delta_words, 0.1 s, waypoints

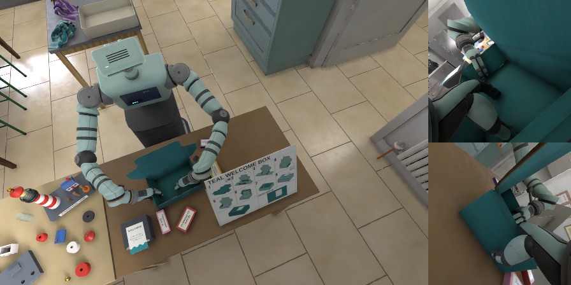R -335 1076 243, 22 96 -15, 89 -13 44, 20, tips 12 36 103, 18 68 106, 3 69 105. L -189 1085 319, -7 99 12, 89 1 45, 73, tips 12 5 104, 18 -82 106, 4 -80 103. Base. Camera 1878, -3 89 45, 100 4 0

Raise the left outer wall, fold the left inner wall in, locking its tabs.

R right 4 down 10 tipnear 2 tipright 4 close 15t502509497i500495500m500501500 L right 3 down 13 away 2 tipaway 1 tipright 1 close 1t501498500i500501500m500499502 B500500500
